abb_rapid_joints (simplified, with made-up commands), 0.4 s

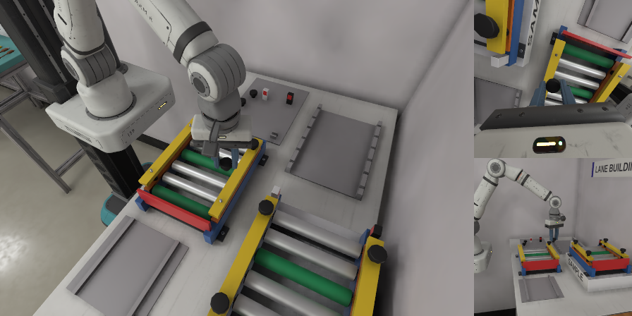R joints 10 25 99 0 57 -128, 580 -93 1041, -1 1 -100, -89 -45 0, 28. Torso joints 522. Base. Camera 797 -386 1501, -34 53 -78, 86 51 -3
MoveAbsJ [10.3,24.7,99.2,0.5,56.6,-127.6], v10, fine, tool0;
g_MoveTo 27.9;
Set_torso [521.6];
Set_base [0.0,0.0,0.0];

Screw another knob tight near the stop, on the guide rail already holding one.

MoveAbsJ [14.9,30.4,98.6,0.1,51.1,-144.3], v200, fine, tool0;
g_MoveTo 0.8;
Set_base [-0.2,0.0,0.0];
